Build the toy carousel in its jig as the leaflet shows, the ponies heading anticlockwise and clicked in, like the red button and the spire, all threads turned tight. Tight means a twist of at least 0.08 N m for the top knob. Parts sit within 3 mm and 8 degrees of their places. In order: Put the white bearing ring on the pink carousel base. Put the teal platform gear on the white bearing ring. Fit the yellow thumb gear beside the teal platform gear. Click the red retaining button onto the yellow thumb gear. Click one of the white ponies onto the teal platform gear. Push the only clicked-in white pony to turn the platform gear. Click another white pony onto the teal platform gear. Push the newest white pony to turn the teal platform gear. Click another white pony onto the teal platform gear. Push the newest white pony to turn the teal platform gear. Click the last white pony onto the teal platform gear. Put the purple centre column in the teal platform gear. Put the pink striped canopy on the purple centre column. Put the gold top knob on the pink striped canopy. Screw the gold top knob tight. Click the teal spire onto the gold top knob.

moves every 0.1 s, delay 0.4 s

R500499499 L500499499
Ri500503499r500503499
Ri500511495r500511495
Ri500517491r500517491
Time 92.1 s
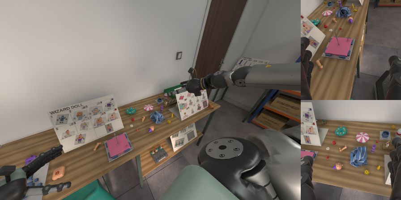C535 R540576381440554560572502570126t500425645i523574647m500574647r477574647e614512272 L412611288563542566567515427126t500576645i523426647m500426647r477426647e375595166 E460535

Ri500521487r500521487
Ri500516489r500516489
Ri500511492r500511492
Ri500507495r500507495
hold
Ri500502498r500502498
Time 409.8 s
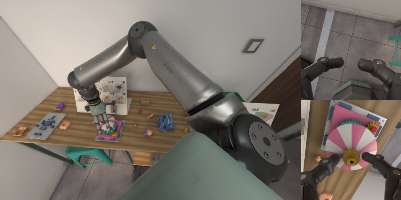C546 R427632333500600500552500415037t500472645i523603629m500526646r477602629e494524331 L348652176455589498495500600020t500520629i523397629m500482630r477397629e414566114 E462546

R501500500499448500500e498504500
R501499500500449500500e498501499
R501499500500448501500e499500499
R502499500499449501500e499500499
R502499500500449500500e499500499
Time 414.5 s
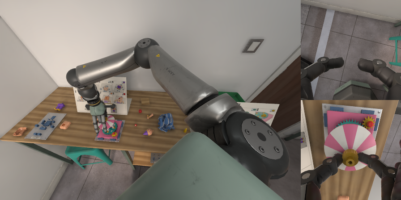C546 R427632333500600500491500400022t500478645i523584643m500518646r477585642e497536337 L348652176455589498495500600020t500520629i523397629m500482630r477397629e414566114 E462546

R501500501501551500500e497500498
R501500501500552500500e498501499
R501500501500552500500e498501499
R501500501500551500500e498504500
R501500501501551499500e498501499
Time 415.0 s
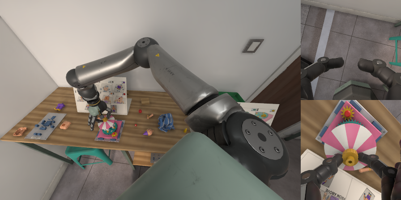C546 R427632333500600500413500451022t500478645i523584643m500517646r477585642e496536337 L347652176455589498495500600020t500520629i523397629m500482630r477397629e414566114 E462546

R501500501501547499500
R501500501500528500500
R502500501500510501500
hold
hold
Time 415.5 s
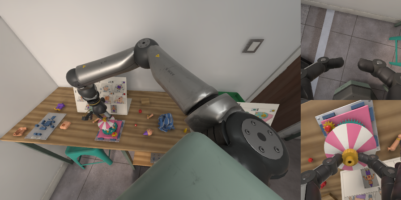C546 R426632333500600500411500546022t500478645i523584643m500517646r477585642e496537337 L348652176455589498495500600020t500520629i523397629m500482630r477397629e414566114 E462546

Rt500509497i500499500m500486495
R502499500500496500500t500503499m500495498
R502499500500477500500t500499500i500501500m500501500e497492496
R502499500500457500500
R502499500500448500500t500499500
R502499500499447500500m500501500e496485493
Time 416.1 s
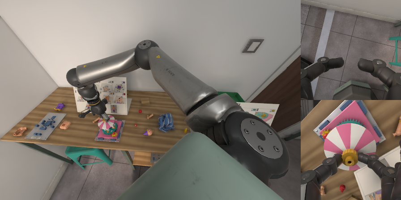C546 R427632333500600500420500560022t500478645i523583643m500517646r477585642e497538338 L348652176455589498495500600020t500520629i523397629m500482630r477397629e414566114 E462546

R502499499499448500500t500497500i500500499m500502500
R501499498500447501500t500495500i500504497m500507500r500506496
R502499499500447501500t500496500i500510493m500507500r500509494
R502499500499448500500t500498500i500515490m500505500r500513491e495486491
R501499500499448500500m500501500r500512491e495489492
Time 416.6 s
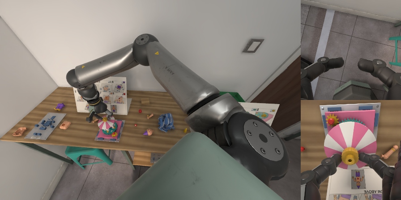C546 R427632333500600500402500482027t500476645i523584643m500520647r477585642e496530334 L348652176455589498495500600020t500520629i523397629m500482630r477397629e414566114 E462546

R501499499500447501500i500509493
R502499500500448501500r500505496e499500499
R502499500500449500500i500503497
R502500500499448500500i500502498r500502498e498501499
R501499500499447501500e500504502
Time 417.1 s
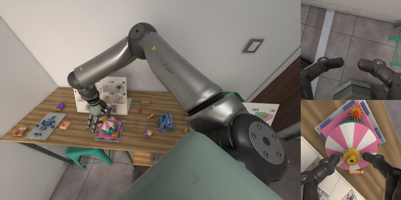C546 R427632333500600500462500407037t500472645i523598633m500527647r477599633e494524331 L348652176455589498495500600020t500520629i523397629m500482630r477397629e414566114 E462546

R501499500500448501500i500503497r500502498e500502501
R502499500500448501500e498500499
R502499500500448500500r500503497e499502500
R501499500500448501500i500504497
R501499500500448501500e498500499
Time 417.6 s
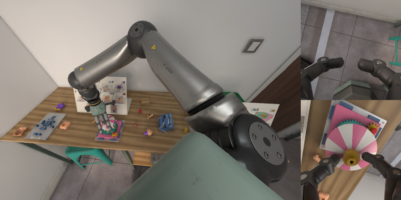C546 R427632333500600500557500418036t500472645i523600631m500526647r477601631e494524331 L348652176455589498495500600020t500520629i523397629m500482630r477397629e414566114 E462546

R501499500500448500500i500502498e499504501
R502500500499448500500e498503500
R502500500499448500500e499500499
R501499500500448501500e499500499
R501499500500448501500e499500499
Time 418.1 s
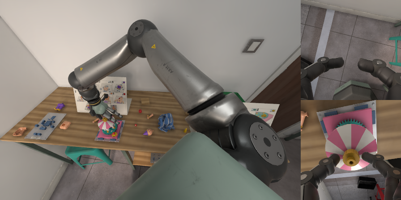C546 R427632333500600500600500503036t500472645i523603629m500526647r477601631e494525331 L348652176455589498495500600020t500520629i523397629m500482630r477397629e414567114 E462546

R501499500500447501500e498501499
R501499500500451500500
R501499500500470500500
hold
R502500499499499500500
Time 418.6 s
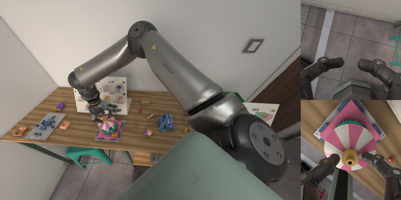C546 R427632333500600500552500586036t500472645i523603629m500526647r477601631e494524331 L348652176455589498495500600020t500520629i523397629m500482630r477397629e414566114 E462546

hold
hold
Rt500502500m500498500r500502498
Rt500505500m500495500
Rt500505500m500495500
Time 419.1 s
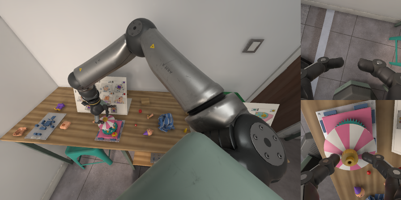C546 R427632333500600500517500599036t500472645i523603629m500526647r477601631e494523330 L348652176455589498495500600020t500520629i523397629m500482630r477397629e414566114 E462546

Rt500505500m500495500
Rt500502500m500495500
Rt500500499m500495500
Rm500495500
Rt500507498i500498501m500491497r500502498
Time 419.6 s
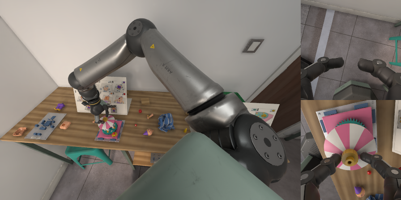C546 R427632333500600500517500598029t500476645i523603629m500522647r477600632e494523330 L348652176455589498495500600020t500520629i523397629m500482630r477397629e414566114 E462546

Rt500514496i500494505m500483493r500499501
Rt500520493i500494505m500476488r500496503
Ri500494505r500494505
Ri500494505m500476489r500493505
Ri500493505r500493505
Ri500493504
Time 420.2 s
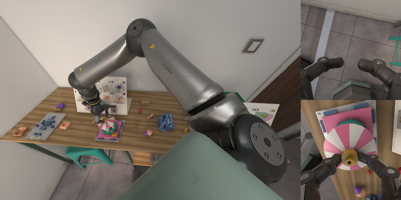C546 R427632333500600500517500598022t500477645i523599632m500517646r477598633e494523330 L348652176455589498495500600020t500520629i523397629m500482630r477397629e414566114 E462546

Ri500493504r500495503
R502498500500503501500i500493504r500496503
R502499500500521500500i500493504r500496502
R502499500500540500500i500493504
R502499500501549500500i500494503r500499500
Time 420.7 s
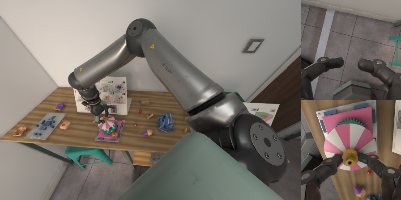C546 R427632333500600500517500598022t500478645i523589639m500517646r477590639e494523330 L348652176455589498495500600020t500520629i523397629m500482630r477397629e414566114 E462546

R502499500501550500500t500518494i500495502r500497501
R502499500500550499500i500497501r500496502
R502500500500550499500
R502500500501550500500r500496502
R502499500501549500500
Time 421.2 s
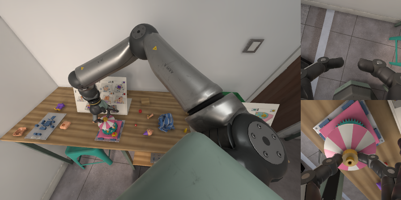C546 R427632333500600500570500571022t500478644i523580644m500517646r477585642e496528334 L348652176455589498495500600020t500520629i523397629m500482630r477397629e414566114 E462546

R502500500500550500500
R502500500500550500500e498504500
R502500500500550499500
R501500499500549499500e497499498
R501500499501550500500
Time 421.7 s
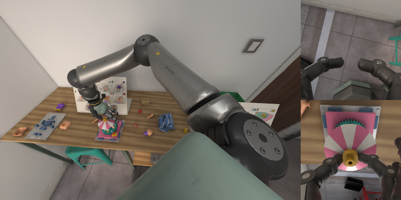C546 R427632333500600500599500485021t500478645i523577645m500518646r477579645e498536337 L348652176455589498495500600020t500520629i523397629m500482630r477397629e414566114 E462546

R501499500501550500500e498498498
R502499500500550500500
R501499499500550499500e497500498
R501500500500550499500e497500498
R501500500501550500500e497499498
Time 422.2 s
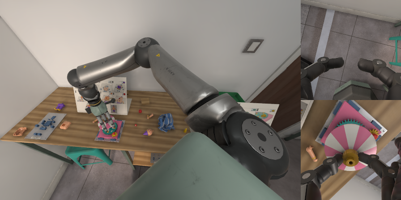C546 R427633333500600500545500411022t500479645i523577645m500518646r477579645e497536337 L348652176455589498495500600020t500520629i523397629m500482630r477397629e414567114 E462546

R501499500501550500500e498501499
R501499500500551500500e497499498
R501500500500550500500
R501500500500550500500e498500499
R501499501500550500500
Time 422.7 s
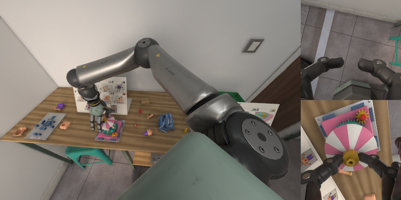C546 R427632333500600501453501412022t500479645i523577645m500518646r477579645e497536337 L348652176455589498495500600020t500520629i523397629m500482630r477397629e414566114 E462546

R501499501501550500500e497499498
R501500501500550500500e497500498
R501500500500546500500e498498498
R501500501500529500500
hold
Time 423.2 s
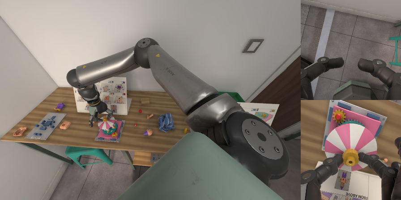C546 R427632333500600500401500488022t500479645i523577645m500518646r477579645e497537337 L348652176455589498495500600020t500520629i523397629m500482630r477397629e414567114 E462546

hold
R501499500500500500500
hold
hold
R502500501500508500500
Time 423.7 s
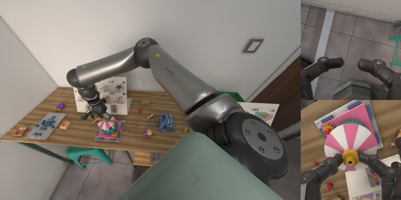C546 R427632333500600500409500541022t500479645i523577645m500518646r477579645e497536337 L348652176455589498495500600020t500520629i523397629m500482630r477397629e414566114 E462546

R502500501501515500500e498501499
R501500500501512500500
R501500500
hold
hold
R501499500500511500500
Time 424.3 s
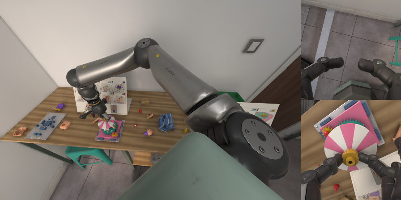C546 R427632333500600501416500554022t500479645i523577645m500518646r477579645e497536337 L348652176455589498495500600020t500520629i523397629m500482630r477397629e414566114 E462546

R501499500500521500500
R501500500499515500500t500514495m500478490r500498501
R502500501500505500500
Rt500516494m500475489r500499500
hold
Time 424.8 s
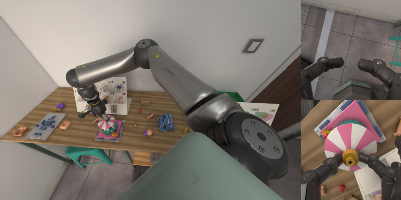C546 R427632333500600500426500567022t500479645i523577645m500518646r477579645e497538337 L348652176455589498495500600020t500520629i523397629m500482630r477397629e414566114 E462546

R502500500500502500500
R501499500500512500500
R501499500500520500500
R502500500500515500500
R502500500
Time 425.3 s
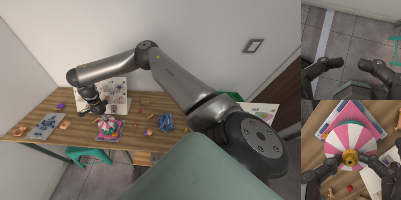C546 R427632333500600500430500571022t500479645i523577645m500518646r477578645e497538338 L348652176455589498495500600020t500520629i523397629m500482630r477397629e414566114 E462546

hold
hold
R502499501t500509497m500487495
R502499501500497500500t500499500m500499500
R502499501500478500500m500501500e498492497
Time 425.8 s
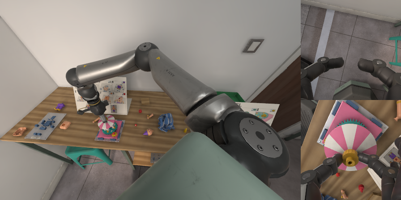C546 R427632333500600500445500584022t500479645i523577645m500518646r477578645e497540338 L348652176455589498495500600020t500520629i523397629m500482630r477397629e414566114 E462546

R502499500500457501500
R502499500499448501500t500500499m500501500
R502499500499446500500t500499500m500501500e496486494
R501499499500446500500t500495500i500502499m500505500r500502499
R501499498500446501500i500512494m500507500r500512494
R501499499499446501500t500497500i500517491m500505500r500514492e496487493
